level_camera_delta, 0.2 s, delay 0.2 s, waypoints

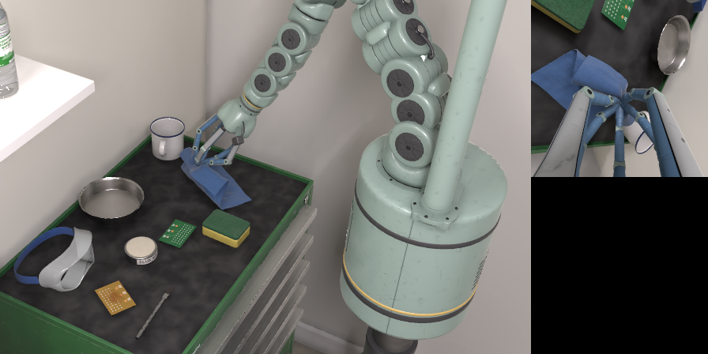R -85 1131 1478, -52 85 4, -50 -34 79, 5, tips 0 -10 191, 11 -3 191, 5 7 193, -5 6 193, -5 -2 193. Camera 1212, 4 62 78, 100 -6 0

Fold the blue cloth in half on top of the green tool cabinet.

R543512513496511529495t500505498i492503497m493490495r508489494l512504495
